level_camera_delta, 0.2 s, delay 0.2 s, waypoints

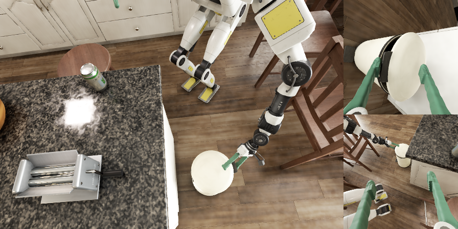R -218 479 773, 37 73 -58, -83 -1 -55, 124. L 220 1144 201, -54 71 -45, -75 -65 -13, 92. Camera 1566, -10 90 43, 99 11 0

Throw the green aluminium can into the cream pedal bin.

R500500500500500499500 L468412495499499503464
